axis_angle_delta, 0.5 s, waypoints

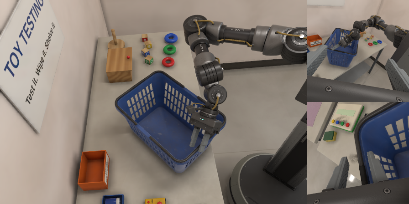R 506 -358 1133, 72 20 -66, -8 -93 -37, 36. L 393 92 1482, -7 -97 -23, -100 7 1, 110. Camera 904 -150 1982, -42 -45 -79, -67 74 -6

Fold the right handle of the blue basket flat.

right position: -0.2 -2.1 7.3; rotation: 0.29 -0.71 0.64 0.1; gripper: 7.5
left position: 0.0 0.0 0.0
